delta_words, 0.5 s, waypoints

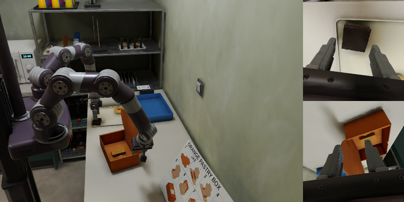R -52 801 938, -21 87 46, -96 -9 -27, 44. L -381 930 1469, 0 100 -1, -1 1 100, 67. Base. Camera 1803, 1 48 88, 100 -2 0

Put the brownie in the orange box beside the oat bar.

R near 1 L left 3 down 51 away 5 ccw 1 B500500500
